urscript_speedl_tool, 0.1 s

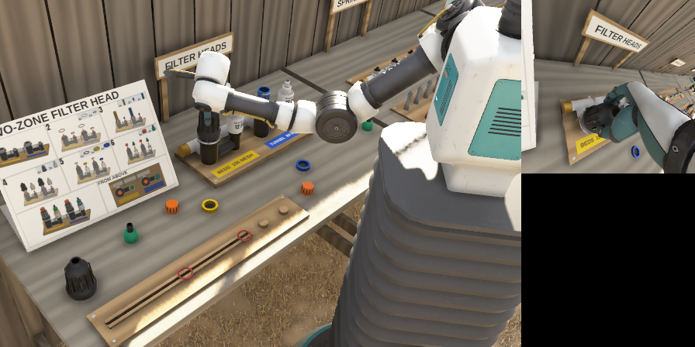R -90 810 1191, 0 100 -1, -2 1 100, 46, tips 15 16 124, 24 76 126, 6 77 125, -10 42 56, -22 42 51. Base. Camera 987, 4 65 76, 100 -6 0

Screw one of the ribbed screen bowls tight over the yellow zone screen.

speedl(in_tool([0.000, 0.000, 0.005, 0.02, 0.03, 1.38]), a=5)
rq_move(170)
set_thumb([0.000, 0.000, 0.000])
set_index([0.000, 0.000, 0.000])
set_middle([0.000, 0.000, 0.000])
set_ring([0.000, 0.000, 0.000])
set_little([0.000, 0.000, 0.000])
set_base([0.000, 0.000, 0.00])
